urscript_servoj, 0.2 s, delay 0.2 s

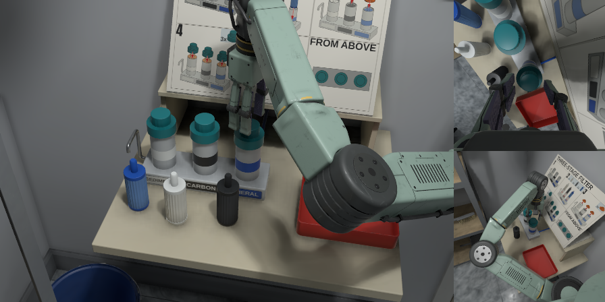R joints -58 108 65 104 66 109 140, 657 21 186, 0 0 -100, -22 -97 0, 55. Torso joints 558. Base. Camera 398 799 791, 28 -71 -65, -93 -38 1
servoj([-1.0194, 1.8828, 1.1272, 1.8067, 1.1439, 1.9000, 2.4361])
rq_move(138)
set_torso([0.558])
set_base([0.000, 0.000, 0.0000])

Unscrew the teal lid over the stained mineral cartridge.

servoj([-1.0284, 1.8541, 1.1497, 1.8439, 1.1682, 1.8749, 2.4272])
